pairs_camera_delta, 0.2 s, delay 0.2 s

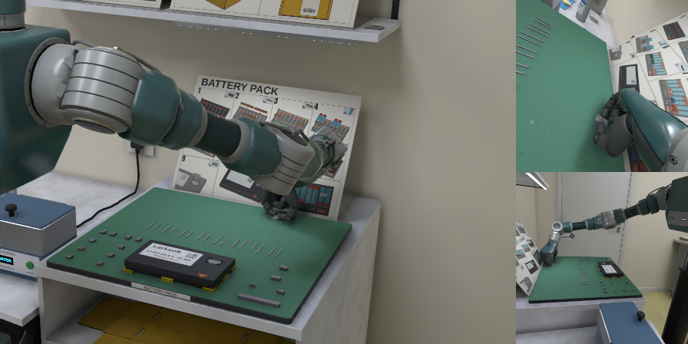R 46 108 1660, -5 94 34, -71 -28 65, 2, tips 18 34 106, 19 59 107, 6 43 71, -10 40 63, -21 39 57. Base. Camera 677, 4 -94 -34

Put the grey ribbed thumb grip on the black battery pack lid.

position x=+1 y=-6 z=-4 rotation rx=-0.2 ry=+0.0 rz=-0.1 grip=-2 thumb thumb_x=+0 thumb_y=+5 thumb_z=-2 index index_x=+1 index_y=-7 index_z=-3 middle middle_x=+0 middle_y=+0 middle_z=-5 ring ring_x=+0 ring_y=+0 ring_z=-4 little little_x=+0 little_y=+2 little_z=-3 | base forward=+0 left=+0 turn_left=+0.0
